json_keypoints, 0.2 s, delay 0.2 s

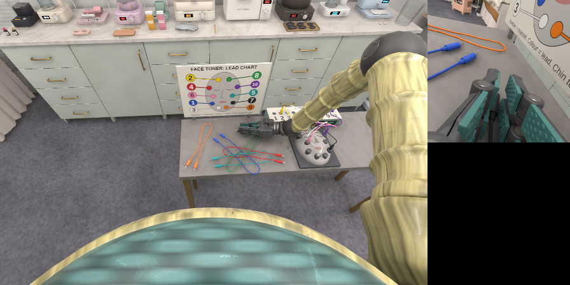R 792 -152 29, 27 91 -32, 96 -28 -1, 11. Base. Camera 123 -1 808, 60 0 -80, 0 -100 0
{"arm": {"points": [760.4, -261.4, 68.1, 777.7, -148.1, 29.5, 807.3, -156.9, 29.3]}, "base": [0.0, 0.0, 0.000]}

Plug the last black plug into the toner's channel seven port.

{"arm": {"points": [759.7, -265.0, 79.6, 779.3, -152.3, 41.0, 804.1, -159.7, 40.8]}}
